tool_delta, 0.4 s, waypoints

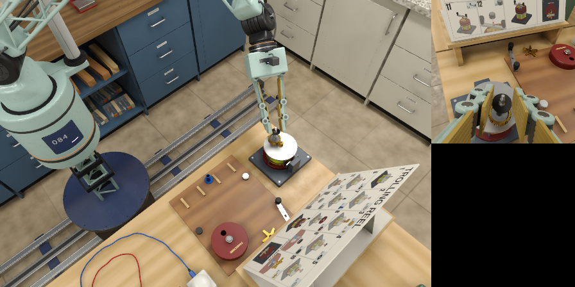R 135 887 646, 14 67 -73, -98 0 -19, 32. Camera 1056, -6 83 55, 100 7 0

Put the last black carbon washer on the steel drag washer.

R476500522500500500499
